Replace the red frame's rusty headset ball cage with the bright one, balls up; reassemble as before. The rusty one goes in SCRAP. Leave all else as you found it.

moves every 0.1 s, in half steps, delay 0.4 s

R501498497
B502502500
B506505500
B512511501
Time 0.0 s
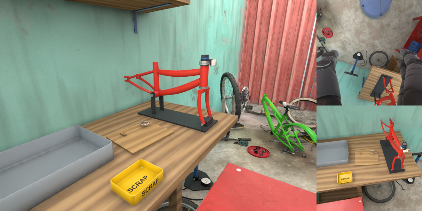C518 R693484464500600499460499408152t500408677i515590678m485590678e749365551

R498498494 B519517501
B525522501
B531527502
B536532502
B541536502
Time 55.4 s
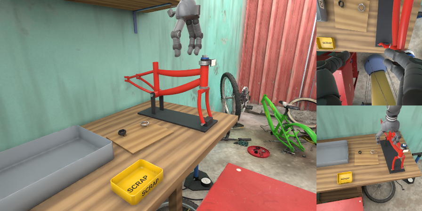C518 R532501438498600500566501575084t500440677i515545674m485547676e610396506

R531526526t500512485e531490515
R511524506t500511490i500498500m500499499e510494502
Rt500508500i500495499m500496498e503498501
R502498499499500498500t500499501i500499500m500499500
Rt500500496i500501500
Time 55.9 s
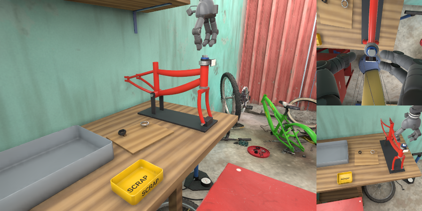C518 R552500457499600500564501576054t500458669i515533660m485534661e634395524

Rt500499497i500500499m500499500
R503498497t500499497i500501500m500501500
R500510496t500501499i500498500m500498499e500492496
R501522497t500501498i500501501m500501500e500484489
R501526497e498494494
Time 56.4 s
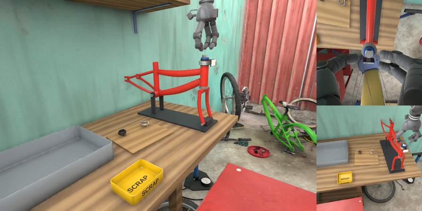C518 R553503458500600500565500576044t500465663i515531660m485532660e635394524

R503528497e495510504
R504528498i500501500
R504524498t500505500i500496500m500496500
R503512497t500513500i500488500m500488500
Ri500488500m500488500
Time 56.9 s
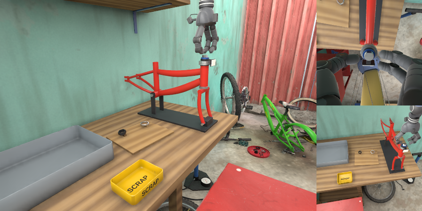C518 R553508458501600500565500576044t500466659i515532660m485532660e634391522

R500496496t500510500i500489500m500488500
Rt500497498i500502499m500502499
Rt500498497i500501498m500502498
Rt500501496i500499497m500500497
Rt500508497i500493498m500494498
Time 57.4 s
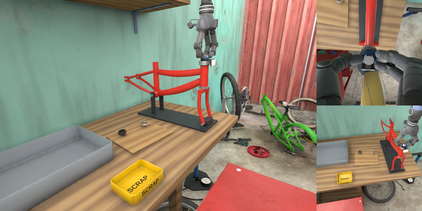C518 R553512458500600499564500576027t500474659i515523660m485524660e633394523

Ri500494499m500494499
Rt500507499
hold
Ri500495498
R502498499t500506497
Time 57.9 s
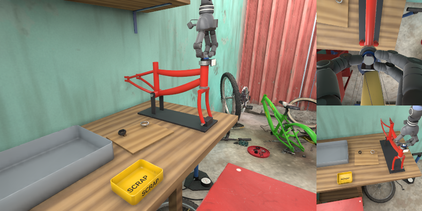C518 R553512458500600500564500576025t500474657i515521659m485521658e633394523

R502490499
R502482499
R501476497
R501474497
R501474497
R501476497
R501484497
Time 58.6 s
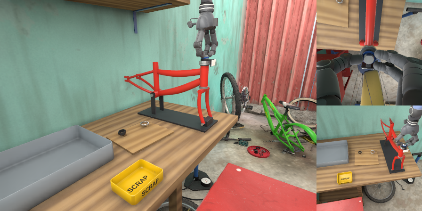C518 R553510458500600500564500576024t500474659i515521660m485521659e634393523

hold
hold
hold
R503496497
R495490489
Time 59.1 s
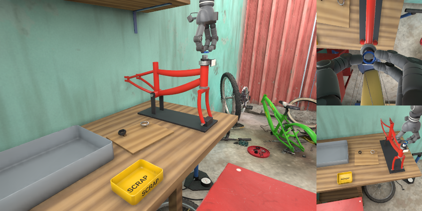C518 R553505458500600500564500576024t500474659i515521660m485521659e635391523

R482480477
R458484457e456490464
R432498433500502500500e427496442
R412512416501504502500e406506428
R404518409501504502500e401514421
R405528417501504502500
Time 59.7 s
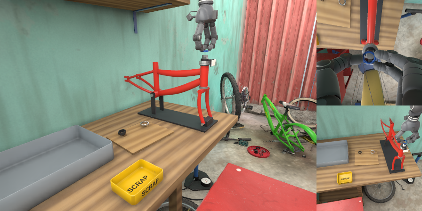C518 R551503456500600500564500576024t500474659i515521660m485521659e633390521

R406548429
R413572455499504503500
R421596479499504503500
R429608496499504503500e438578468
R431612502499504503500e442578466
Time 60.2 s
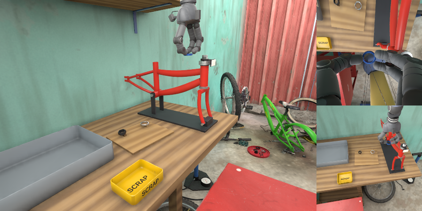C518 R529507437501600500567499575024t500474659i515521660m485521659e610390501

R434612503502504504500
R434612503502504504500
R433614501
R432612503502504504500
R436614508502504504500
